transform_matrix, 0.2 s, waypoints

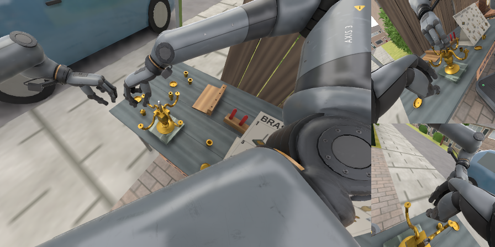R 458 13 233, -18 21 -96, 35 93 14, 17, tips 17 30 124, 25 64 125, 6 64 124, -13 40 67. L 554 132 200, -26 -19 -95, -2 98 -19, 17, tips 17 -30 124, 25 -63 125, 6 -63 125, -13 -40 67. Base. Head -23 59. Camera 113 -26 590, 47 -20 -86, -39 -92 0
right matrix: -0.918 0.351 -0.184 0.458 0.312 0.926 0.211 0.013 0.245 0.136 -0.960 0.233; gripper: 0.017; thumb: 0.017 0.030 0.124; index: 0.025 0.064 0.125; middle: 0.006 0.064 0.124; ring: -0.013 0.040 0.067
left matrix: -0.966 -0.015 -0.259 0.554 0.035 0.982 -0.187 0.132 0.257 -0.190 -0.948 0.200; gripper: 0.017; thumb: 0.017 -0.030 0.124; index: 0.025 -0.063 0.125; middle: 0.006 -0.063 0.125; ring: -0.013 -0.040 0.067
base: 0.000 0.000 0.000
head: -0.400 1.032

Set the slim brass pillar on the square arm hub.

right matrix: -0.918 0.351 -0.184 0.473 0.312 0.926 0.211 -0.004 0.245 0.136 -0.960 0.243; gripper: 0.031; thumb: 0.017 0.021 0.124; index: 0.026 0.073 0.125; middle: 0.006 0.073 0.124; ring: -0.013 0.040 0.066
left matrix: -0.966 -0.014 -0.258 0.554 0.037 0.981 -0.190 0.132 0.256 -0.193 -0.947 0.200; thumb: 0.017 -0.030 0.123; index: 0.025 -0.064 0.125; middle: 0.006 -0.063 0.124
base: -0.001 0.000 0.001
